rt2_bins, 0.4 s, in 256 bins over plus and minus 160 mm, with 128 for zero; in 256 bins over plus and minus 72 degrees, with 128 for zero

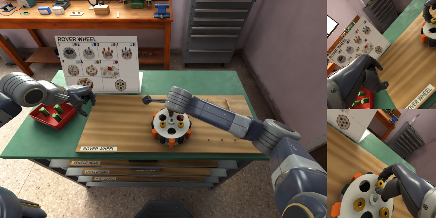R 518 -34 96, 0 0 -100, 100 -7 0, 18, tips 17 31 124, 24 63 125, 6 64 125, -10 40 64, -21 39 57. L 474 295 174, 0 0 -100, -96 26 0, 23, tips 15 -20 125, 15 -73 126, 7 -44 74, -10 -40 66, -21 -39 60. Base. Head 0 52. Camera 108 1 639, 61 0 -79, 0 -100 0

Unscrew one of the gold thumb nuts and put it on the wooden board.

0 128 127 128 128 128 205 248 127 128 128 128 128 128 128 128 128 128 128 125 128 128 126 128 128 128 128 128 128 193 128 128 128 128 128 128 128 128 128 128 128 128 128 128 128 128 128 128 128 128
